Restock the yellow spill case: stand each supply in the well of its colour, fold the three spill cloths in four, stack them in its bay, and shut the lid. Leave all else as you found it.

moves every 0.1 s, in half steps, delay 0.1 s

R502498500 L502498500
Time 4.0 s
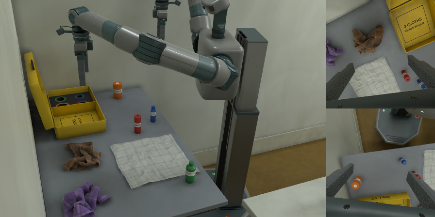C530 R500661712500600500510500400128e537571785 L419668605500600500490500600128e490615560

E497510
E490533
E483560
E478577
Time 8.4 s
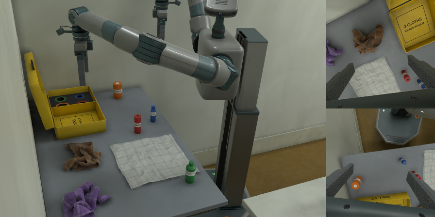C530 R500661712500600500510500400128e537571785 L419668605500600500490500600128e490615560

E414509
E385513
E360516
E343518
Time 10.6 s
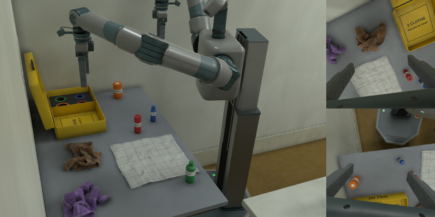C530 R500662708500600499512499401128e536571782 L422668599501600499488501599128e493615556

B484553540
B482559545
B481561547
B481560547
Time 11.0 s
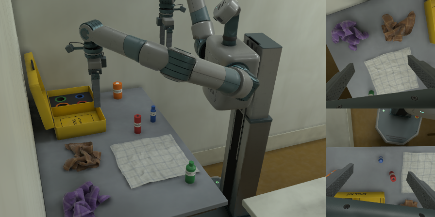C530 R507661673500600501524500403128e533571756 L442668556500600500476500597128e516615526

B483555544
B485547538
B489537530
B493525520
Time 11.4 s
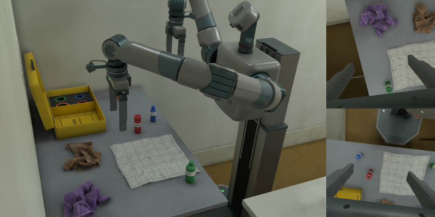C530 R518661643500600501535501406128e533571727 L467668519500600501465499594128e544615497

B497512509
hold
hold
hold
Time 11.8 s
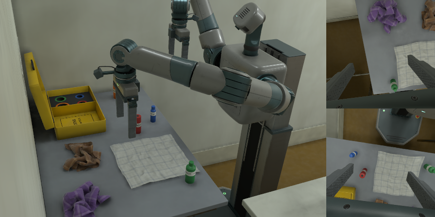C530 R519661638500600500538500407128e534572719 L472668513500600500462500593128e553615490

hold
hold
hold
hold
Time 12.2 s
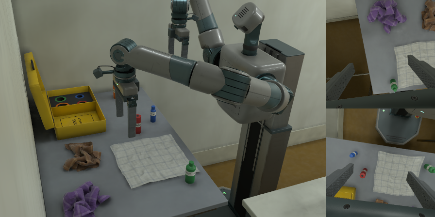C530 R520661638500600500538500407128e534571719 L473668512500600500462500593128e553615490

hold
hold
R500498502
R496498504500502502500
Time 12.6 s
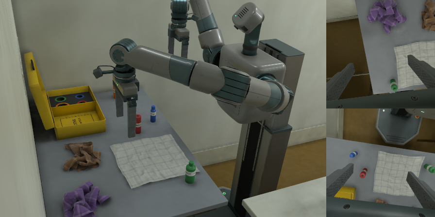C530 R520661638500600500538500407128e534571719 L472668513500600500462500593128e553615490

R485496509498504504500
R472496518497508508500e507506517
R460494527495510510500e512508525
R447494536495514512500e518510530
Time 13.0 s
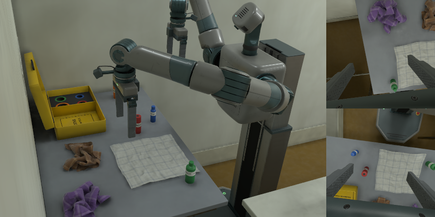C530 R516661640498600499535500406128e534572721 L472668513500600500462500593128e553615490

R436492543495516516500e519514538
R427492552495520518500e522520544
R418490563494522520500e526524550
R413492575494524520500e527528557
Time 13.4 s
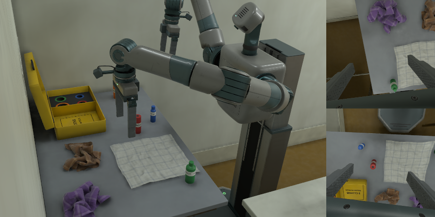C530 R506660647490599497526499403128e538574727 L472668513500600500462500593128e553615490

R408494589494526522500e529532561
R405496598494528522500e531538565
R406500611494530522500e532544569
R408506619496530522500e530550569
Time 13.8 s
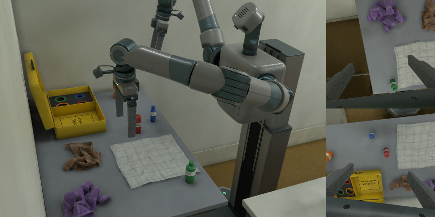C530 R490659661478597495512497401128e543580738 L472668513500600500462500593128e553615490

R411514627496530522500e530556571
R414524633496530522500e526562568
R420534636498530520500e524566568
R426544636498528518500e521572564
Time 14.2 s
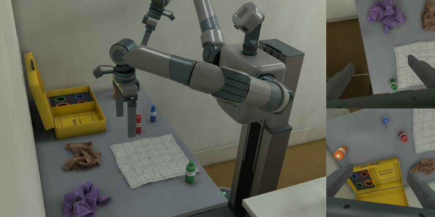C530 R475662681467594496495494400128e548590751 L472668513500600500462500593128e553615490

R432552635501526516500
R439562629501526514500
R447572624503524512500e506580553
R454580615503522510500e500582548
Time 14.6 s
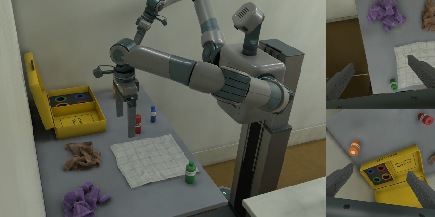C530 R464671703459591500481492402128e552603762 L472668513500600500462500593128e553615490

R459586603503518508500e494584544
R462590591505516506500e489582539
R467592580506514504500e483582533
R472592568508510505500e482580529
